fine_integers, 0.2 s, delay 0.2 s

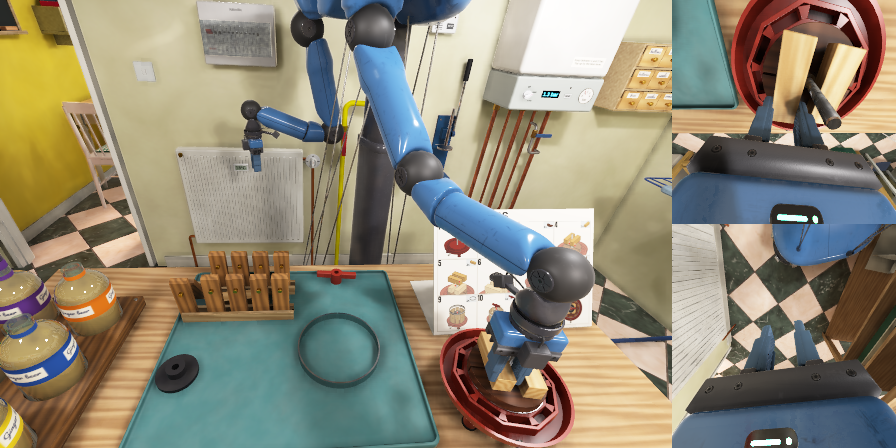R 285 -267 120, 0 0 -100, 0 100 0, 30. L 87 800 125, 0 -1 -100, -86 51 0, 31. Base. Camera 507 968 617, -37 -76 -53, -91 41 5
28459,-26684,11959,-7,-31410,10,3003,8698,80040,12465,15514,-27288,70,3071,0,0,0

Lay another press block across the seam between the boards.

28457,-26702,11952,-7,-31409,10,3003,8480,80237,11656,15506,-27289,74,0,-4,4,-2
